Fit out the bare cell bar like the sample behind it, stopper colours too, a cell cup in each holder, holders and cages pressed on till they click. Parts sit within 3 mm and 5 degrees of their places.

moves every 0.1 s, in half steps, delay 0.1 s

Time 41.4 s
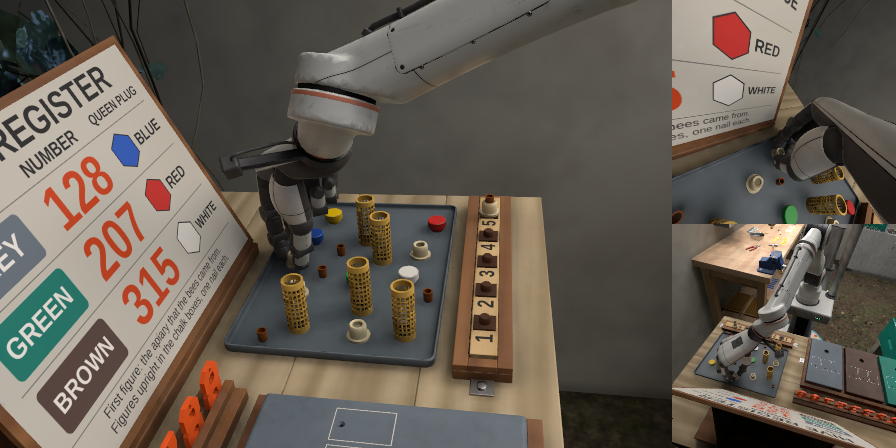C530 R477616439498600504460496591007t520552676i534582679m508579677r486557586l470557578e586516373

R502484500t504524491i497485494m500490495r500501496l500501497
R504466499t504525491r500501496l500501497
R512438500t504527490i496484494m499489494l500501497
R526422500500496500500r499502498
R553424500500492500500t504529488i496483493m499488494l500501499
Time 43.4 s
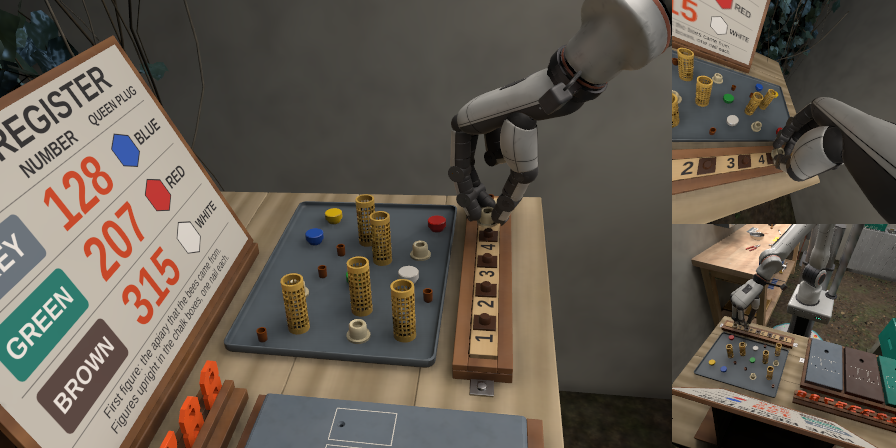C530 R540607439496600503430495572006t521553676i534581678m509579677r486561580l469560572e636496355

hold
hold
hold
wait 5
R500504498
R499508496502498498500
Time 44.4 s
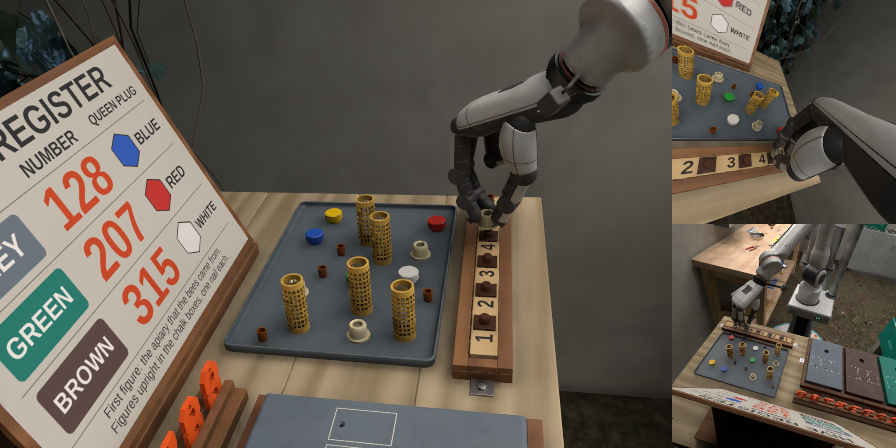C530 R540607439497600503430495571006t521553676i534581678m509579677r486561580l469560572e636496355

R500510498
R502510498
R502510500
R502508500
hold
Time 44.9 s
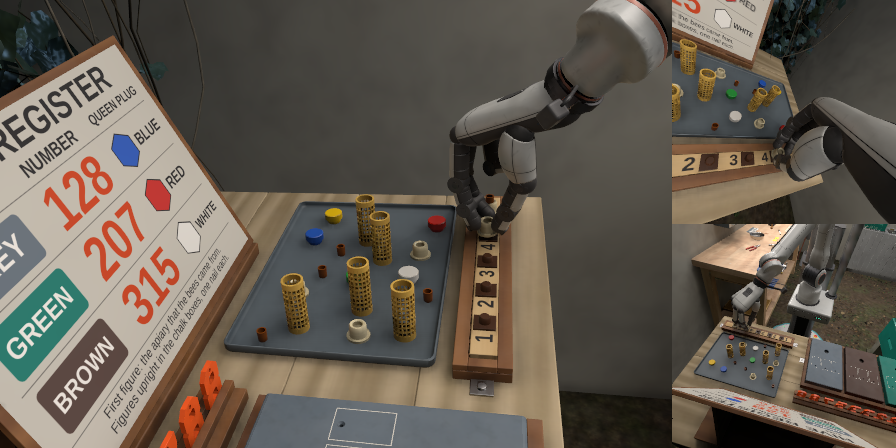C530 R540610439498600504430496571006t521553676i534581678m509579677r486561580l469560572e635496356

hold
R500500500
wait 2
R500502500
R500508500
R500510498
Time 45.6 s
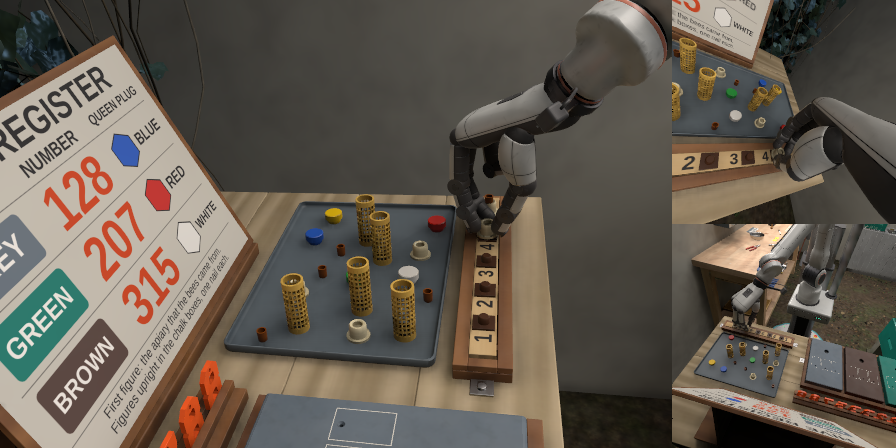C530 R540611439498600504430496571006t521553676i534581678m509579677r486561580l469560572e634496357

R500512498
R500516500
R500520500
R502524498
R502524498
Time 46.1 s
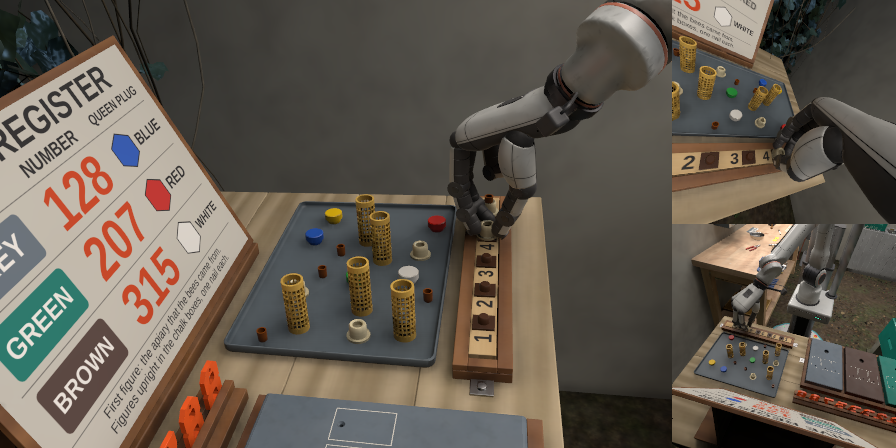C530 R540611439497600504430495571006t520552676i534581678m509578677r486561580l469560572e634496357

R500524500
hold
R502516498
R502510498
R502502498
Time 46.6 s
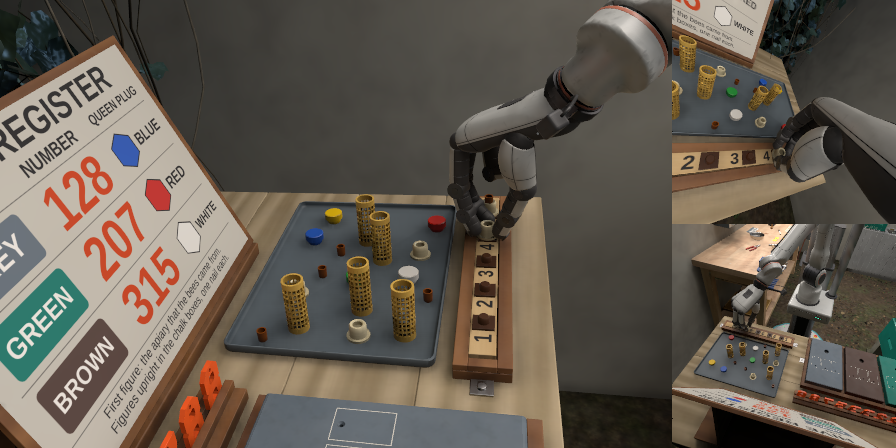C530 R540612439497600504430495571007t519551676i534580678m508578676r486561580l469560572e634496357

R502496498
R500492500
R500488500
R500490500
hold
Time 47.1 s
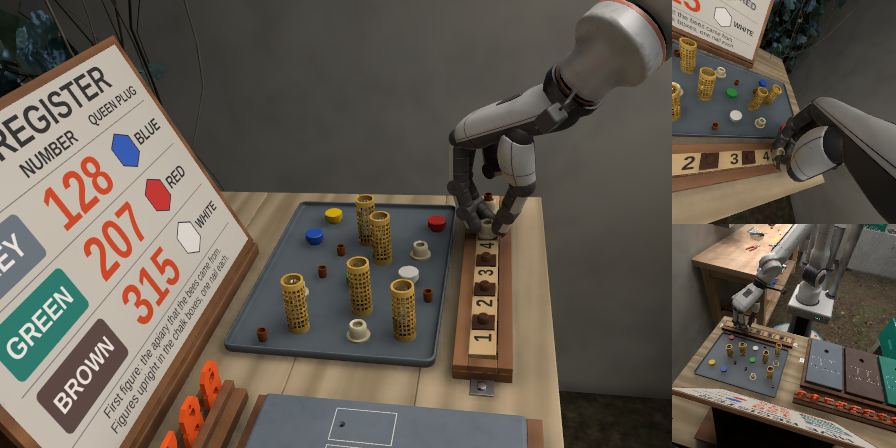C530 R540610439498600504430496571006t519552676i534580678m509579677r486561580l469560572e634496357

R502498500
hold
Ri496484494m499487494
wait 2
R500502500
R500504500
R502506500
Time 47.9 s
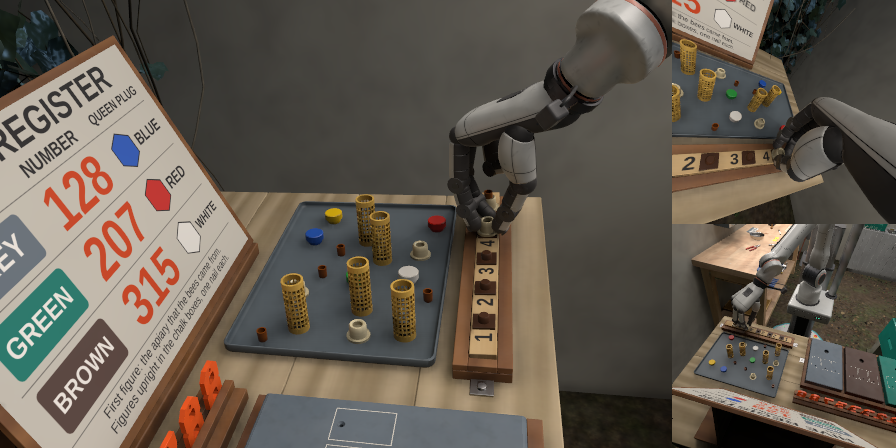C530 R540610438498600504430496571006t519552676i534581678m508578677r486561580l469560572e634496356

R502504500t503523492i497487495m500491495
Rt501508498i499496499m500497499
Rt500499500i500501500m500501500
Rt500499500i500501500m500501500
Rt500499500i500502500m500501500
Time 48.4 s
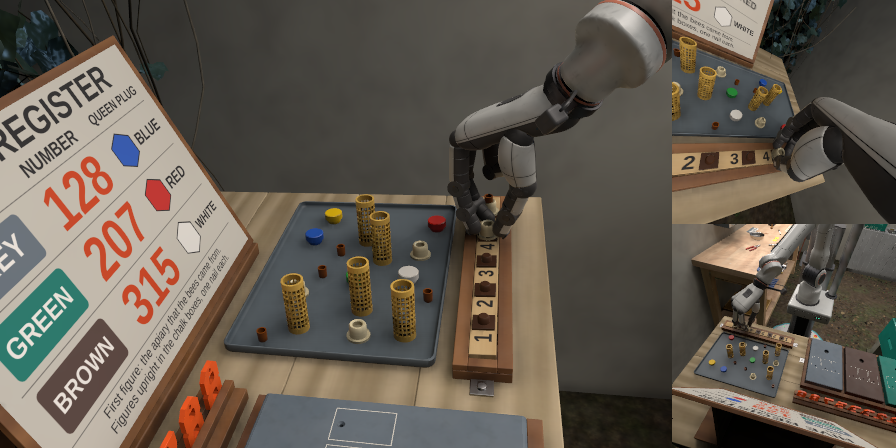C530 R540611439498600504430496571009t519550677i535582679m508579677r486561580l469560572e634496357

Rt500499500i500502500m500502500
Rt501495500i499506500m500506500r500499502l500499502
Rt502495499i499505499m501507500r500500505l500500504
Rt502497500i499503500r500498505l500498505
Rr500497509l501497508
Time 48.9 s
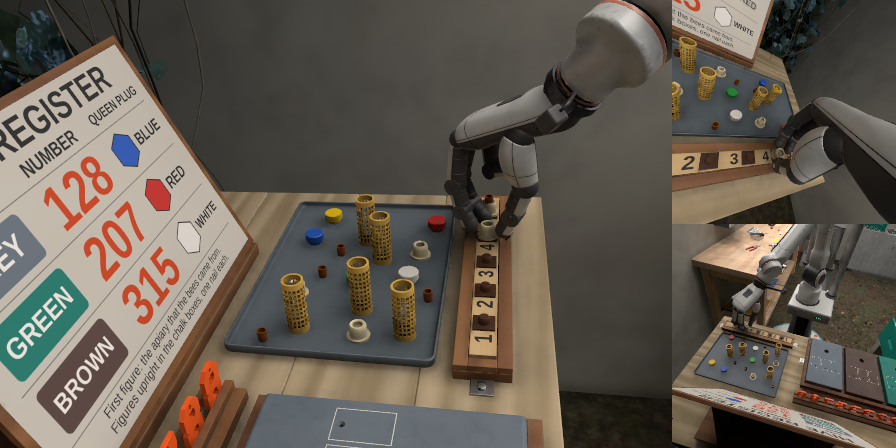C530 R540611439498600504430496571020t520546676i534588678m508586677r486560582l468559574e634496357

Ri500499500
Rr500499507l501500503
Rr500500503l501500502
Rr500500502
Rr500500501l500499502
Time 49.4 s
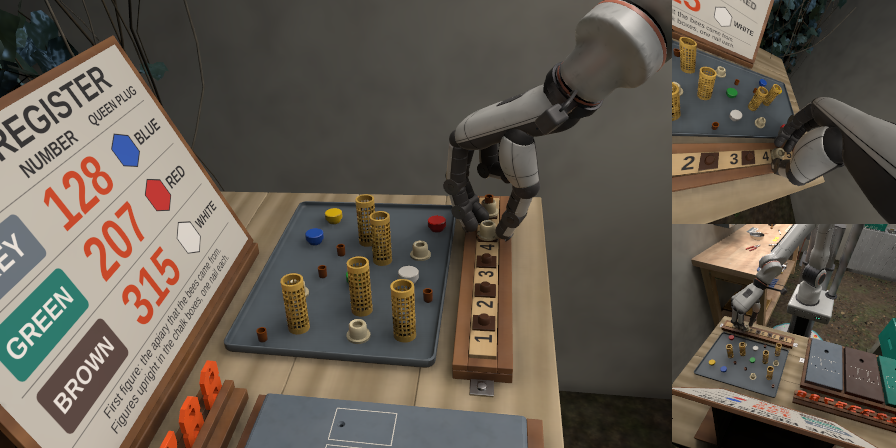C530 R540611439498600504430496571022t521545677i534588678m509588677r486557593l470556583e634496357

R500498500l500499502
R500486500
R494470499500498500500
R477456495500492500500
R455450495500484500500t500503500i500498500m500498501
R430454494500476502500t501504499i500497499m500499500l501500499
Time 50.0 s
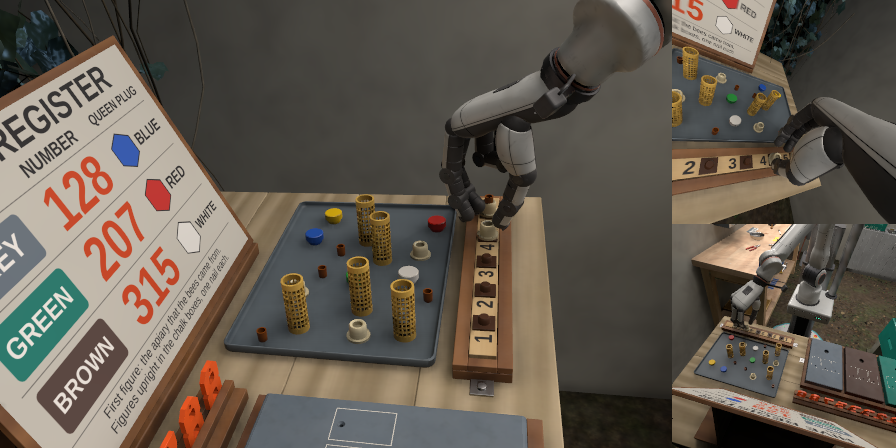C530 R538605438497600504428496569022t521545677i534588678m509588677r486557594l469555585e635496356

R414464493498470502500t501512497i499493498m500495498r500500497l501501497
R405474490498466502500t500501500i500499500m500499500r499500500l501500500
R403480490499466504500t500497501i500502501r500500501l500500501
R403484490499466504500
R403488490499466506500
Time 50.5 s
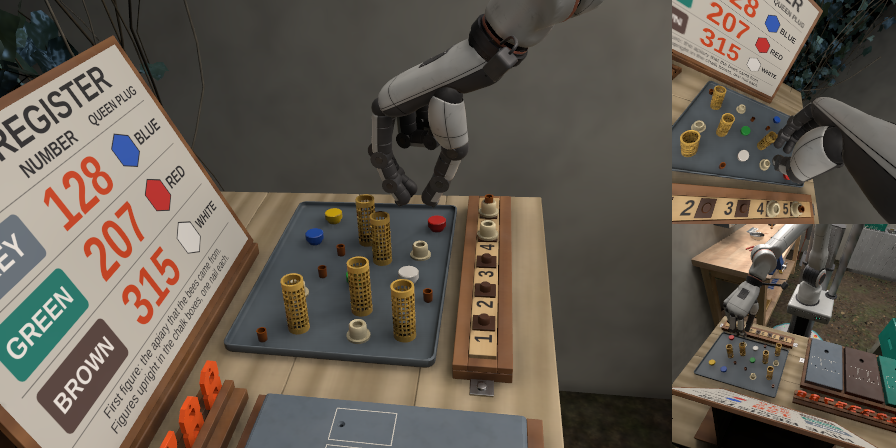C530 R515596436496600503411495546014t521550676i533584678m509585678r486557593l470555584e625497364

R403492490501464506500
R407496490501466506500
R420508492499472506500
R438520493499478506500
R467526497499488504500
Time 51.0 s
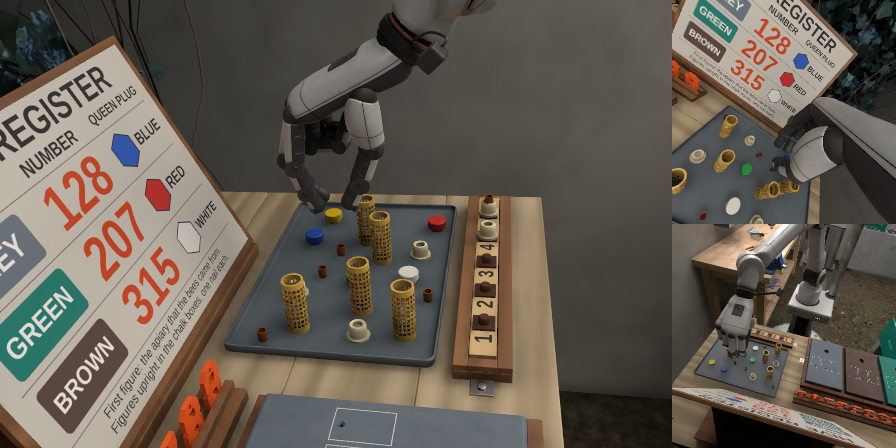C530 R490595433494600501402494516017t522548676i533586678m509586678r486557594l470555585e608504375

R490522500
R502512500
R504504499
hold
hold
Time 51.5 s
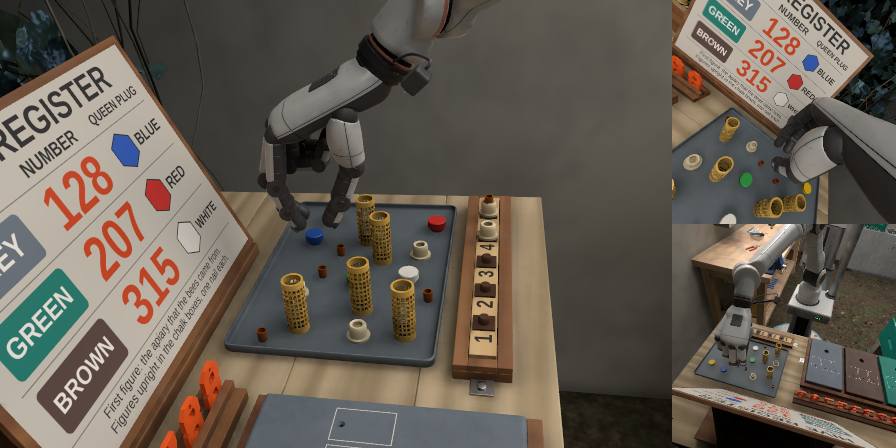C530 R485600433492600500401492511017t522547676i533586678m509586678r486557594l470555585e604507378

hold
R502512498
R504528497
R504546497
R504554499
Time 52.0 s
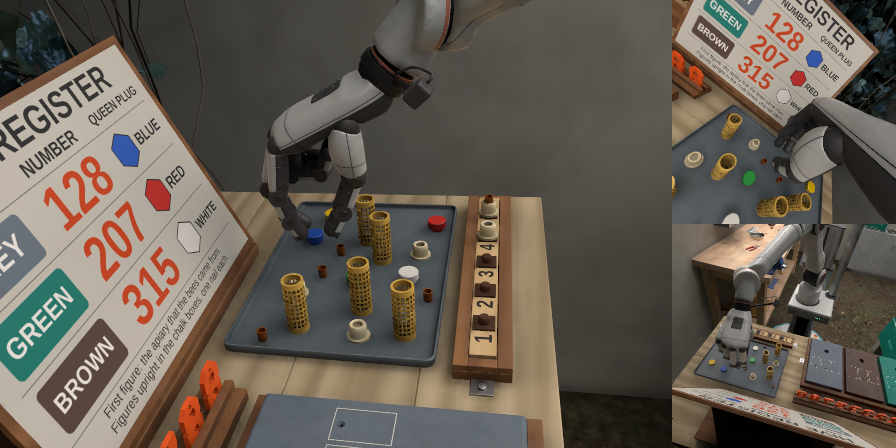C530 R485604432492600500401492511017t522547676i533586678m509586678r486557594l470555585e603507378

R504552499
R502544500
R502532498
R502522500
hold
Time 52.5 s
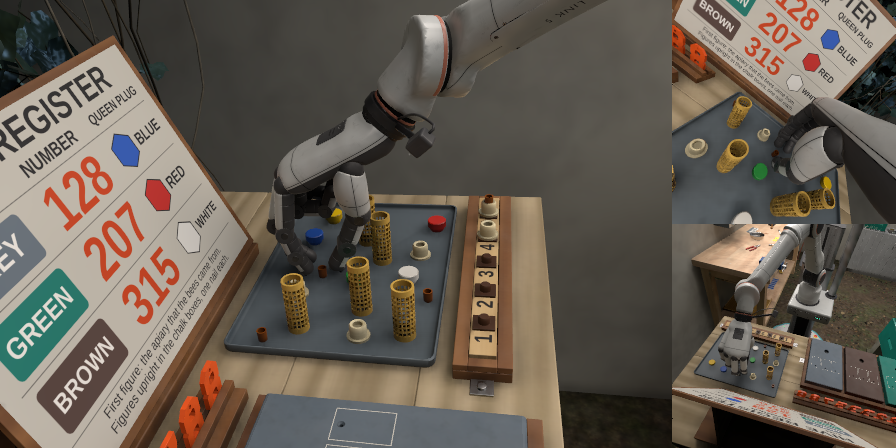C530 R485616432492600500401492511017t522547676i533586678m509586678r486557594l470555585e600510380

hold
R502504498t499502500i500497500m500497500
Rt499504500i500494500m500495500
Rm500495500
Rt500504500i500494500m500495500
Rt500504500i500494500m500495500
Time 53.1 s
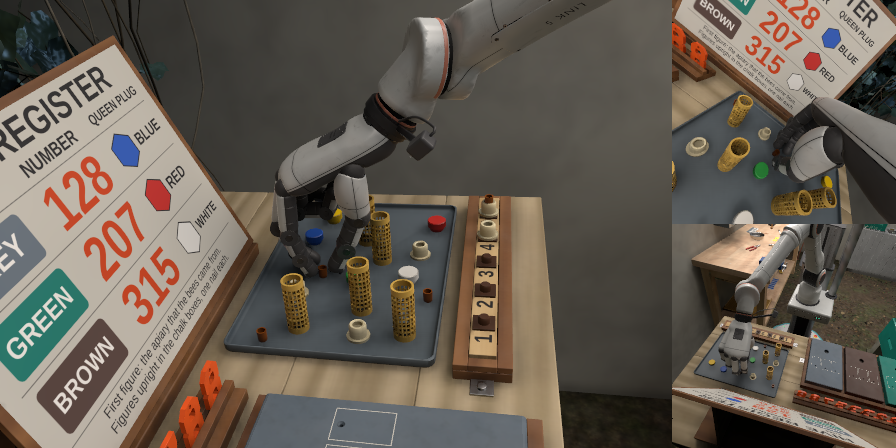C530 R486616432492600500401492511009t521550676i533581678m509581678r486557594l470555585e599510381

Rt500501500i500496500m500495500
Ri500497499m500499500
Rt500504499i499496498m500500499r500500498l501500498
Rr500500496l501501496
Rt501505499m500499499r500500496
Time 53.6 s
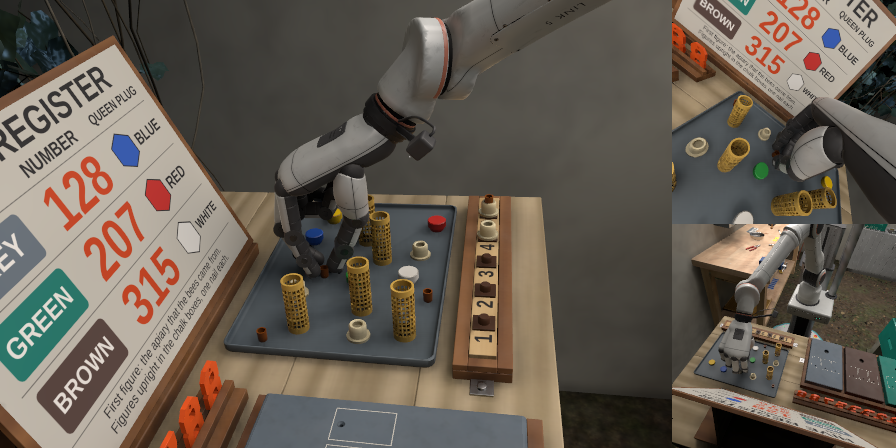C530 R485616432492600500401492511004t521551677i534577679m509576678r486557593l470555584e599510381

Rr500500496l500501497
hold
Rr500501497l500500498
R502502500
R502488500
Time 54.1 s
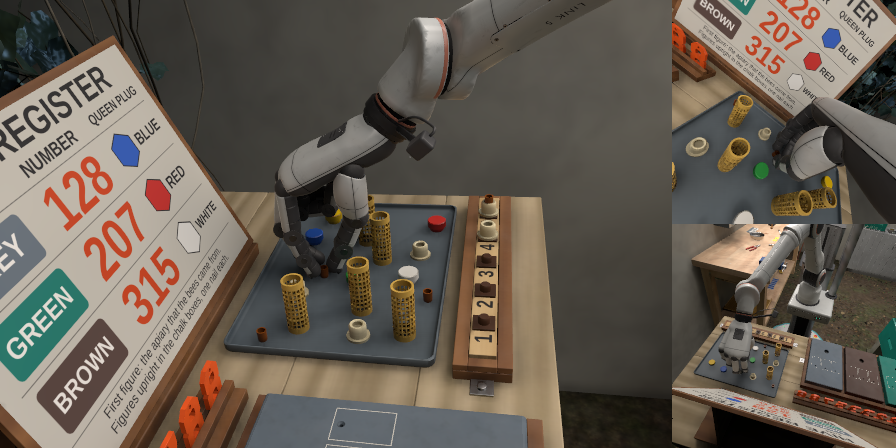C530 R485616432492600500401492511003t521552677i534577678m509575677r486558587l470557579e599510381

R504470499
R508444501500504502500
R518428501500506500500
R539422504500512500500
R560430507500520500500
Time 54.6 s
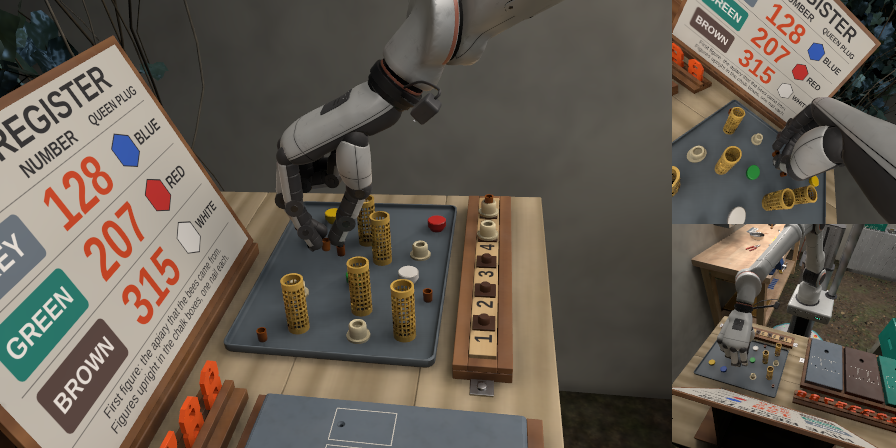C530 R488604433492600501401492515003t521552677i534577678m509575677r486558587l470557578e604507378

R578450511500528500500
R591468513500532498500
R597482512500534498500
R597490512500534498500
R599498513499534496500
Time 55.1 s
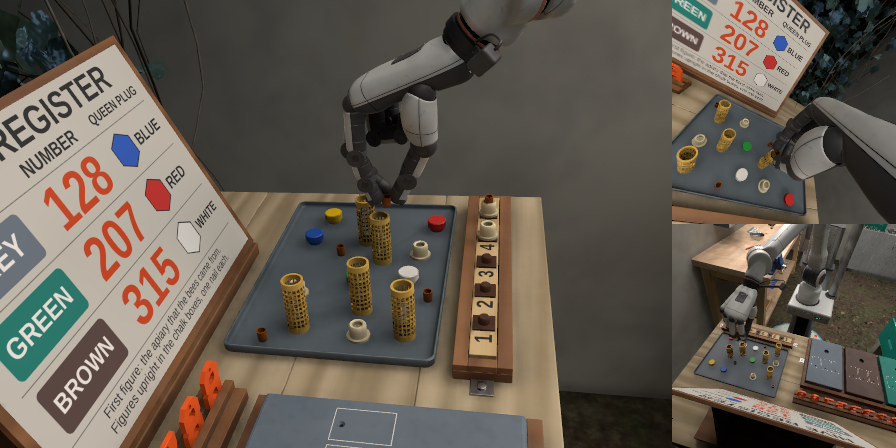C530 R511594436491600503410490542003t521552677i534577678m509575677r486558587l470557578e622498366

R597506514501532496500
R595512512501532496500
R591518511499532496500
R574530511499526496500
R552540508501516496500
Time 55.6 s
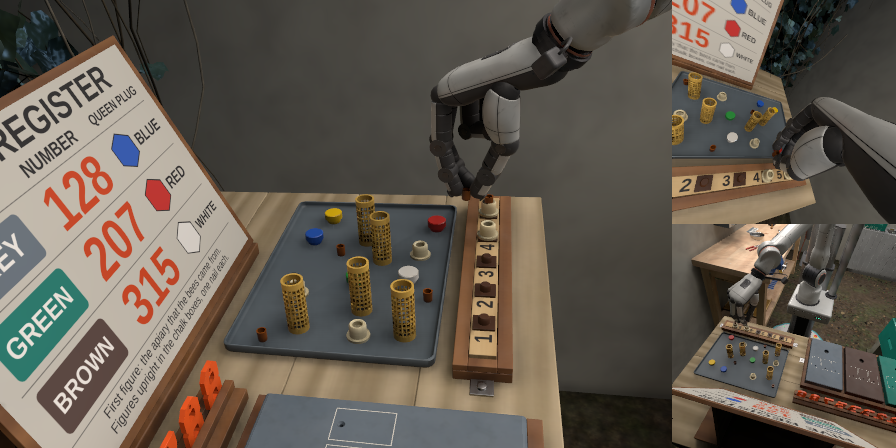C530 R535597439492600504427491567003t521552677i534577678m509575677r486558587l470557578e636496355

R529538504501508496500
R510528500499504496500
R502516500t503504499i499496499
hold
hold
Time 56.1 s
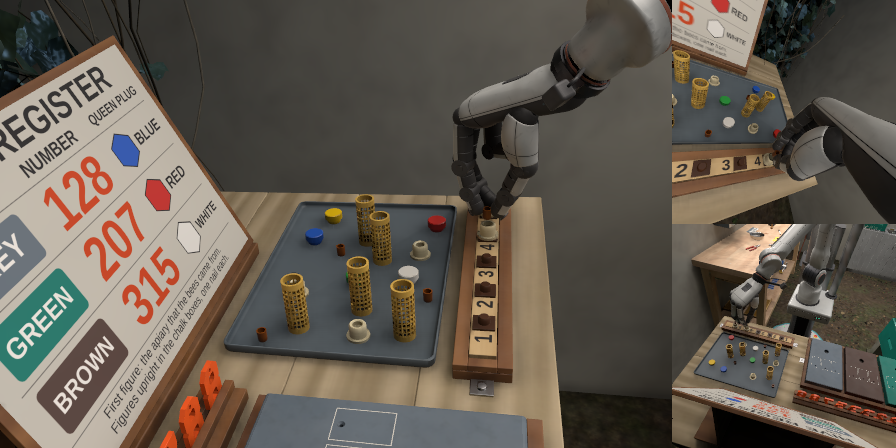C530 R540605440494600505431492572003t521552677i534578679m509575677r486558587l470557578e637496354

hold
hold
R502504502498500500500
R502508502496498501500
R500510502
R500508500
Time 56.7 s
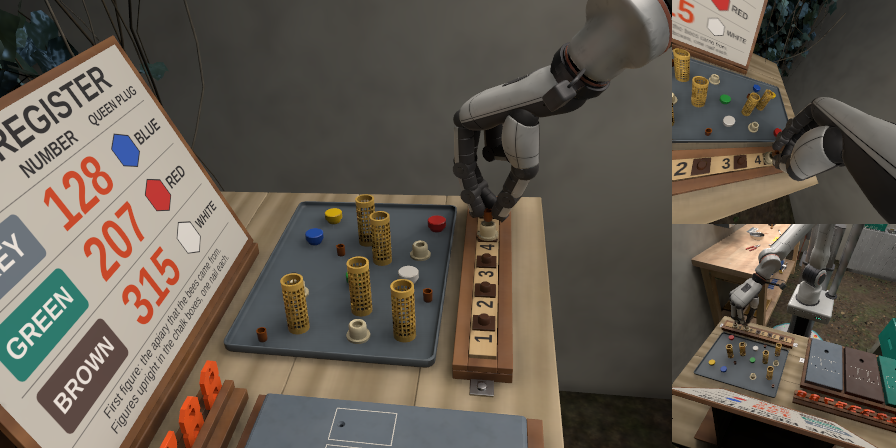C530 R541606440494600503430494571003t521552677i534578679m509575677r486558587l470557578e636496355

hold
hold
hold
Rt501502499i500498499
Rt501500500i500499500
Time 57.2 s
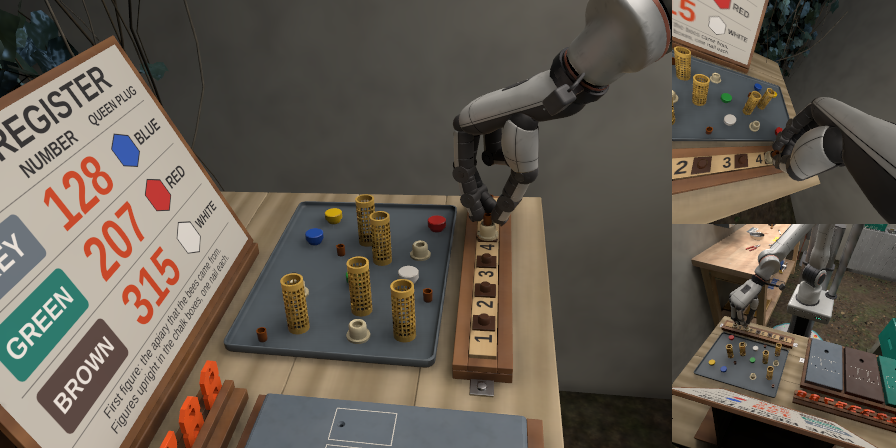C530 R541607440494600503430494571003t521552677i534578679m509575677r486558587l470557578e636496356

Rt500499500i500501500m500501500
Rt500498500i499502500m500502500
Rt500498500i500503500m500503500
Rt500497500i500503500m500504500
Rt500496500i500507500m500507501r500500503l500500502
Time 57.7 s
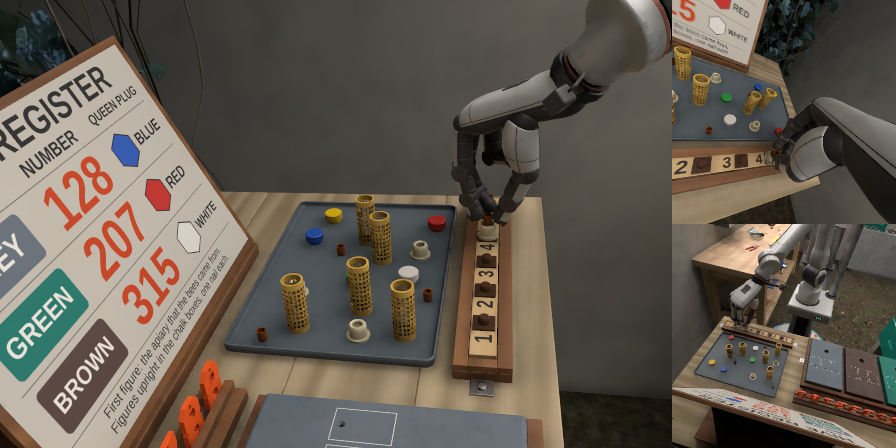C530 R541607440494600503430494571007t521550677i534580679m509577677r486558587l470557578e636496356

Rt500498500i500505499m500506501l501499503
Rm500505501l501498504
Rr499500503l500500502
Rl500500502
Rr500500503l500500502
hold
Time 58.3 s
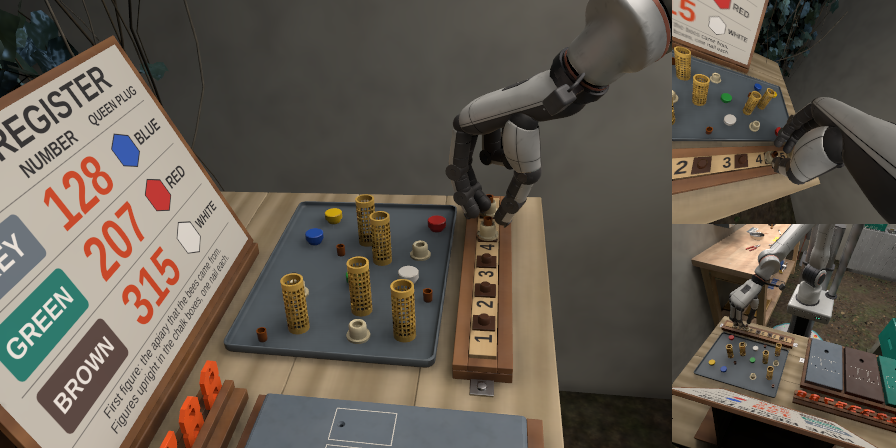C530 R541607440494600503430494571018t521547677i534586678m509586678r486558592l469556583e636496356

Rr500499502
hold
R500492500
R500480500
R490464501500498500500
R475452506500492500500
R453450511500486498500t500495500i500505500m500505500
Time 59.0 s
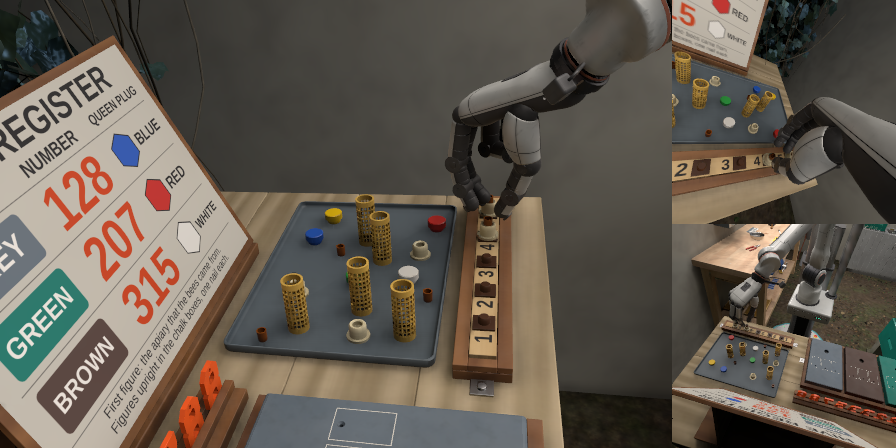C530 R540603441494600503429493571018t521547677i534586678m509586678r486557594l469555584e636496355

R432460518500480498500
R416472521498476498500m500504500
R410478522498472498500
R410484522500472500500
R410490522500474500500
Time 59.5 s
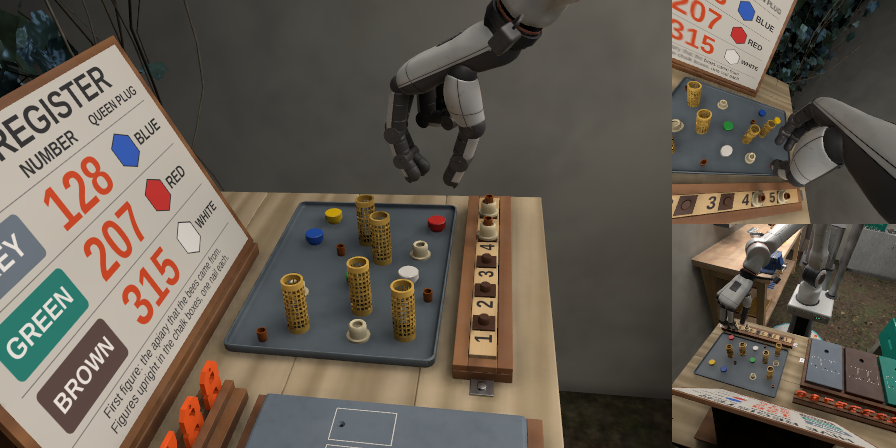C530 R521593445497600501417497555027t521542677i534591678m509591678r486557594l469555584e625497365

R418498520500476500500
R436508516500480502500
R457516510501486504500
R482520505
R498516500
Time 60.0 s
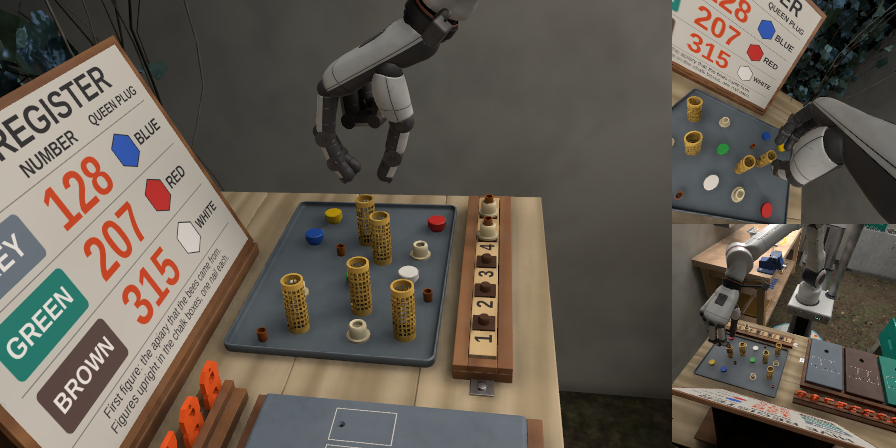C530 R501594450498600500407498537027t521542677i534591678m509591678r486557594l469555584e611504377

R502508500
hold
R502498500
hold
hold
hold
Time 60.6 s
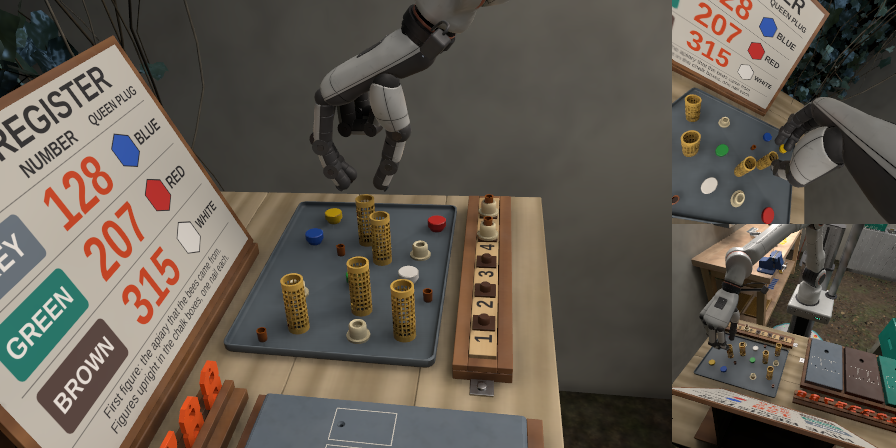C530 R501596450497600501407497537027t521542677i534591678m509591678r486557594l469555584e610504378

hold
R502510498
R502522498
R502536498
R504542497
R504542497
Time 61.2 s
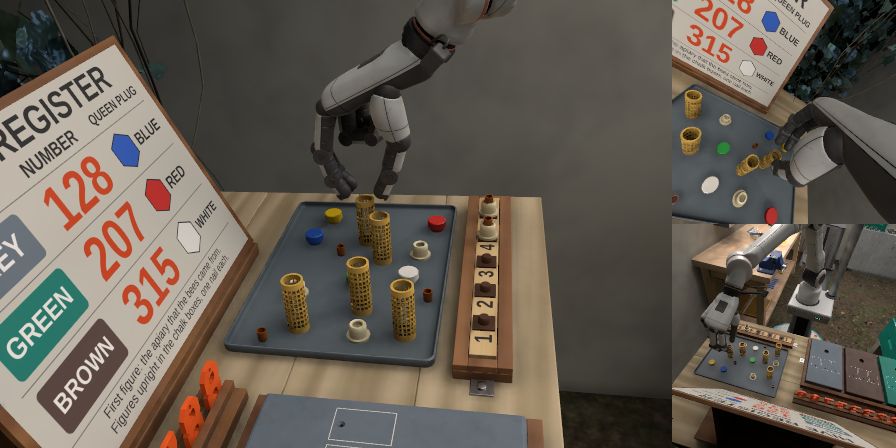C530 R501601450497600501407497537027t521542677i534591678m509591678r486557594l469555584e609505378

R502534498500500500500
R502524498
R502514498
R502504500
hold
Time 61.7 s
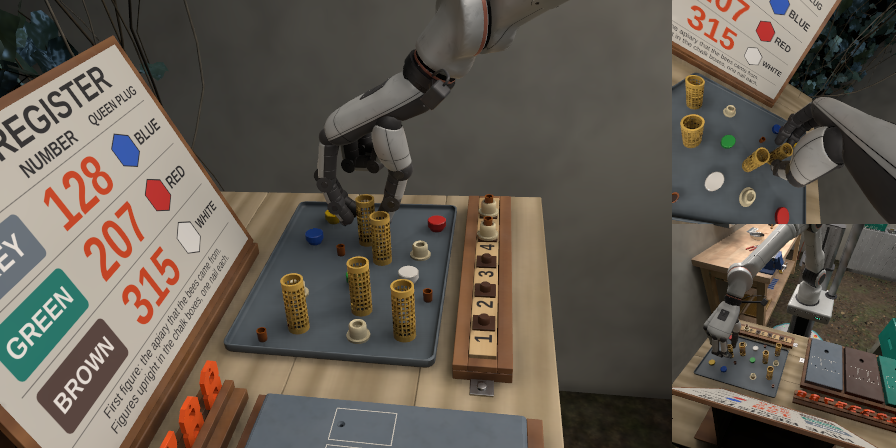C530 R501610449497600500407497537027t521542677i534591678m509591678r486557594l469555584e607506380

R502498500
Rt500504500i500497500m500497500
Rt500506500i500495500m500495500
Rm500495500
Rt500505500i500495500m500495500
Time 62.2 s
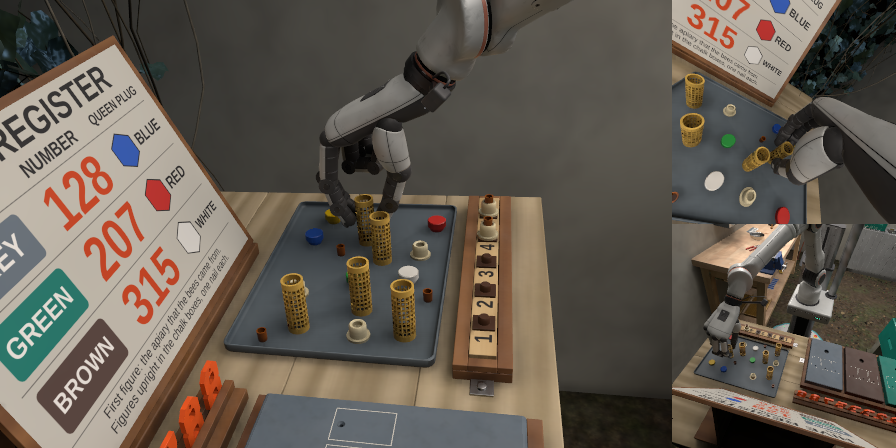C530 R501610450497600500407497537020t521546677i534587678m509587678r486557594l469555584e607506380

Rt500499500i500495500m500499500
Rt501506498i499498499m500497498
Rt502518494i498494497m500492496r500501497l501501497
Rt503529490i498490496m499488495r500500496l501501496
Rt502522493i498490497m499490496r500500496
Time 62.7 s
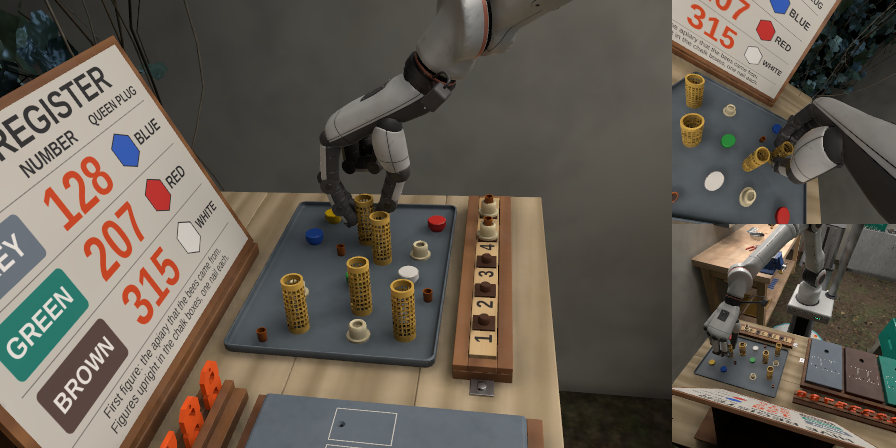C530 R501610450497600500407497537015t522548676i534585678m509585677r486557592l470556583e607506380

Rt502520494r500500496l501501496
Rr500500496
Rt501521493i498489496r500501496l501501497
Rr500501496l500501497
Rt502522492i498488496m500489495r500501496l500501497
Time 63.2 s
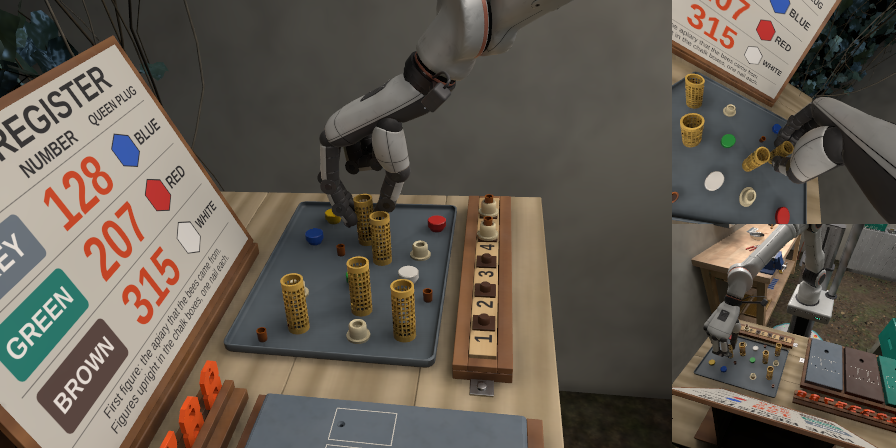C530 R501610450497600500407497537015t521549676i534585678m508585678r486557586l470557577e607506380

Rt502523492r500501496l500501497
Rl500501497
Rt502524492r499501498
R504496497t502524491i498488496m500488495r499502498
Rt502525491i498487496
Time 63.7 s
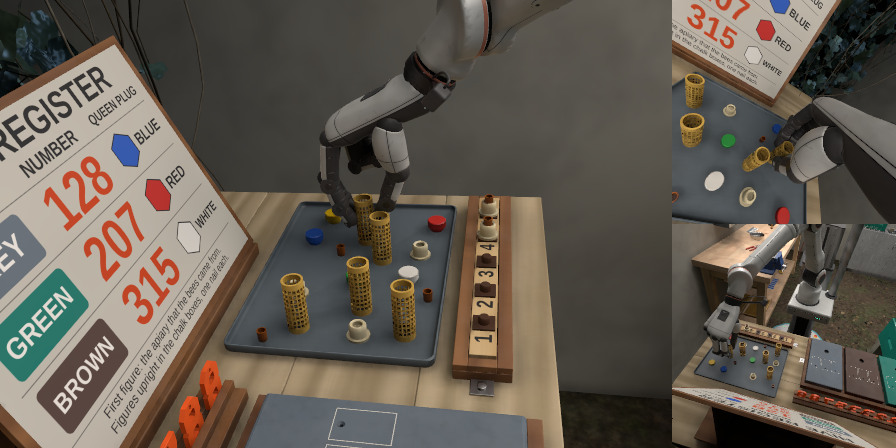C530 R501610449497600500407497537014t521549676i534585678m509585678r486559581l469559573e607506380

Rr500502499
Rt502526490m499487494
R502492500t502527490i497486495
R502478500m499486494
R514462500500504500500t503528490
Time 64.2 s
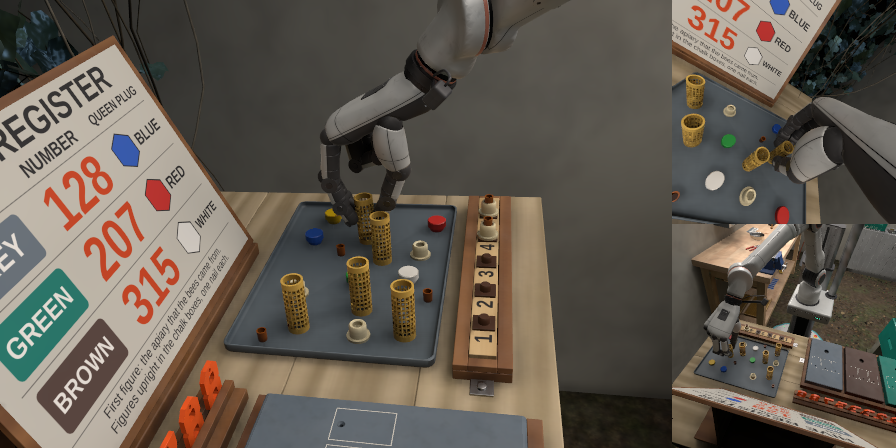C530 R501609449497600500407497537014t521550676i534585678m509585678r486561580l469559572e607506380

R533448501500508500500
R555446504500514500500
R578454505500522500500
R592466506500526500500
R596474506500526500500
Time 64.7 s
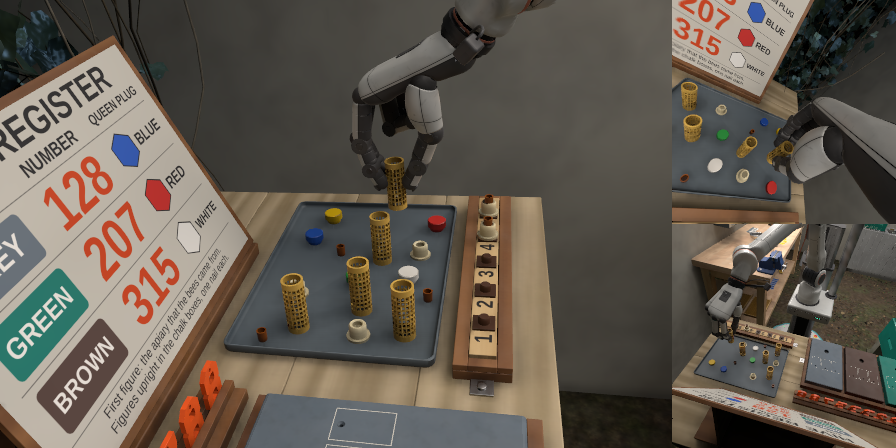C530 R514597450496600501413496549014t521550676i534585678m509585678r486561580l469559572e617501373

R598482508500528498500
R600486507500528498500
R588498505500524498500
R569512504500520498500
R547524503499512496500
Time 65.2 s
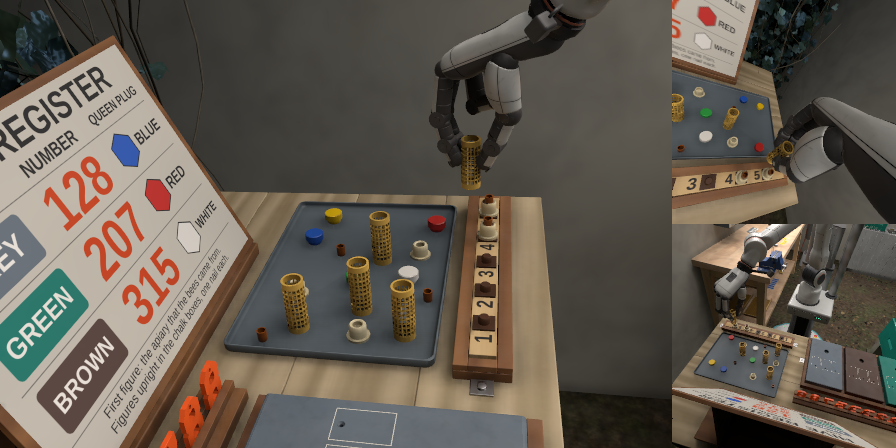C530 R539594452495600502427495569014t521550676i534585678m509585678r486561580l469559572e632496360

R520528501499506496500
R504524499
hold
R502502500
hold
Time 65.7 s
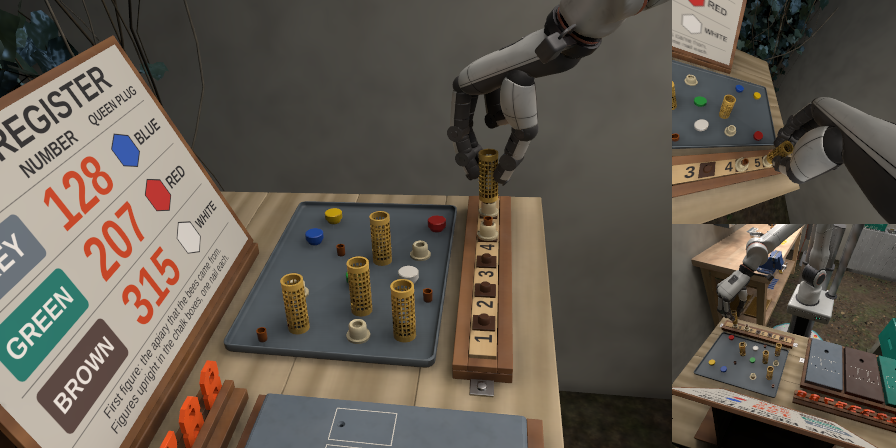C530 R543599453496600502430496572014t521550676i534585678m509585678r486561580l469559572e633496359

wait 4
R500500500
hold
hold
hold
R502502498503498504500
R502506498503498506500
R504510497
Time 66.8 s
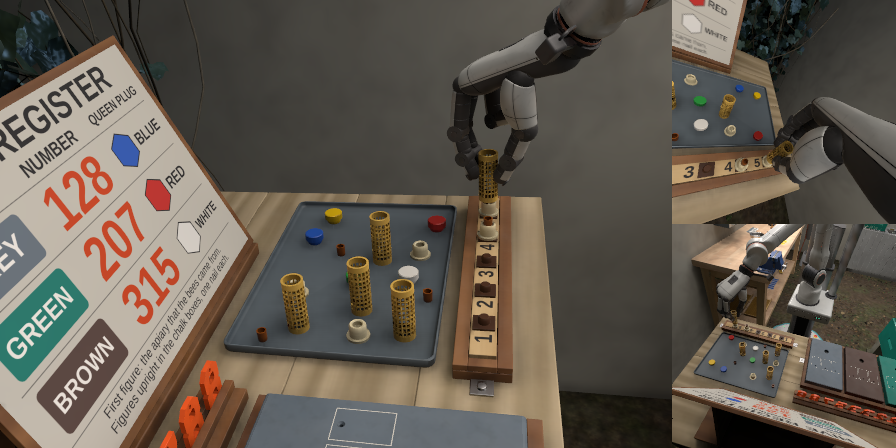C530 R543599453495600503430495571014t521550676i534585678m509585678r486561580l469559572e633496359

R502510498
R502508498
R500506500
hold
hold
